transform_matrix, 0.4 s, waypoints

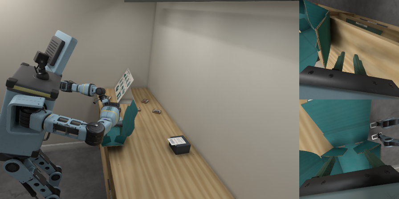R 494 -108 940, 2 -1 -100, -100 7 -2, 90. L 519 268 901, 30 -57 -76, 6 81 -58, 27. Base. Camera 283 -1270 1754, 33 85 -41, 94 -32 10
right matrix: -0.074 -0.997 0.023 0.494 -0.997 0.073 -0.008 -0.108 0.006 -0.024 -1.000 0.940; gripper: 0.090
left matrix: -0.952 0.061 0.299 0.519 -0.128 0.809 -0.574 0.268 -0.277 -0.584 -0.763 0.901; gripper: 0.027
base: 0.000 0.000 0.000

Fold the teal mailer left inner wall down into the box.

right matrix: -0.074 -0.997 0.003 0.494 -0.997 0.074 -0.007 -0.109 0.007 -0.003 -1.000 0.931; gripper: 0.091
left matrix: -0.952 0.060 0.300 0.518 -0.128 0.811 -0.570 0.248 -0.277 -0.581 -0.765 0.891
